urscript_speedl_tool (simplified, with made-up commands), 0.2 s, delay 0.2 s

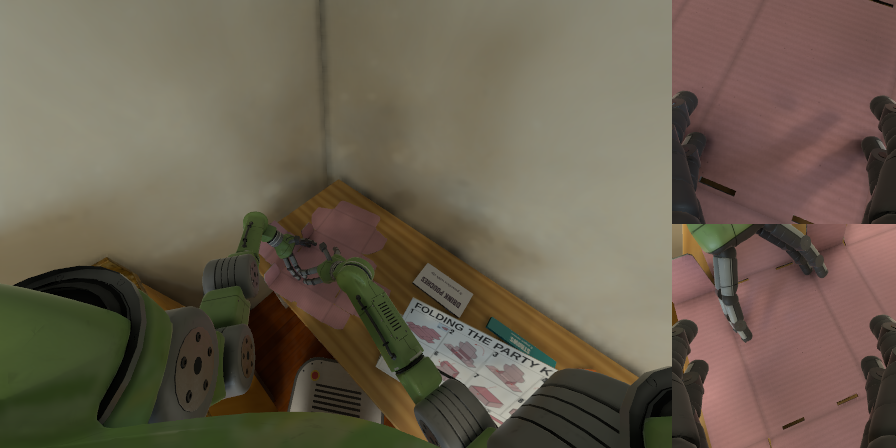R -54 712 351, -40 76 51, 79 0 62, 126, tips 18 -74 147, 18 74 147, -18 74 147, -18 -74 147. L -121 814 424, 63 77 -13, -19 -1 -98, 126, tips 18 74 146, 18 -74 146, -18 -74 146, -18 75 146. Base. Camera 839, 0 80 60, 100 0 0

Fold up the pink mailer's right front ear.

right: speedl(in_tool([0.028, -0.046, 0.022, 0.00, 0.00, 0.00]), a=5)
right: rq_move(0)
right: set_thumb([0.000, 0.000, 0.000])
right: set_index([0.000, 0.000, 0.000])
right: set_middle([0.000, 0.000, 0.000])
right: set_ring([0.000, 0.000, 0.000])
left: speedl(in_tool([-0.081, 0.026, -0.068, -0.01, -0.02, 0.07]), a=5)
left: rq_move(0)
left: set_thumb([0.000, 0.000, 0.000])
left: set_index([0.000, 0.000, 0.000])
left: set_middle([0.000, 0.000, 0.000])
left: set_ring([0.000, -0.003, 0.005])
set_base([0.000, 0.000, 0.00])
